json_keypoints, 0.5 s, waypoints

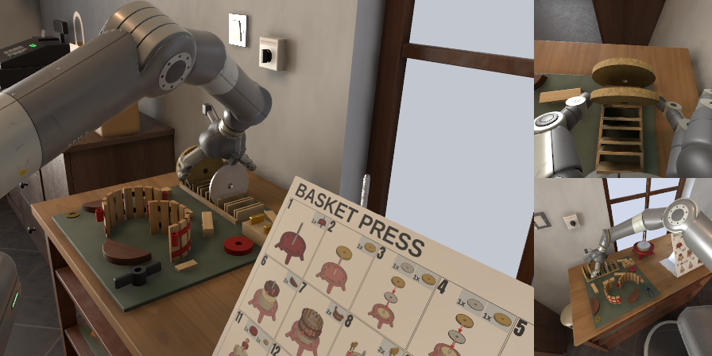R 502 637 870, -25 59 -76, 92 39 0, 106, tips 0 -63 176, 30 125 156, 0 66 179, -30 126 156. Base. Camera 345 -508 1316, 25 89 -38, 97 -26 3
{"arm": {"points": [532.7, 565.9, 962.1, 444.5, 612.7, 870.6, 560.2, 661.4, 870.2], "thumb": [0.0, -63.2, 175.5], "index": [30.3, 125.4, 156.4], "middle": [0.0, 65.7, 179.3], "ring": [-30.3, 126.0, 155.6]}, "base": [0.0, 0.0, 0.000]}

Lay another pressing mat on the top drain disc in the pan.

{"arm": {"points": [535.0, 563.7, 1014.9, 453.5, 612.4, 922.8, 555.7, 655.8, 922.3], "thumb": [0.0, -42.8, 175.2], "index": [30.3, 127.3, 154.5], "middle": [0.0, 45.5, 179.7], "ring": [-30.3, 125.6, 156.0]}, "base": [0.0, 0.0, -0.001]}
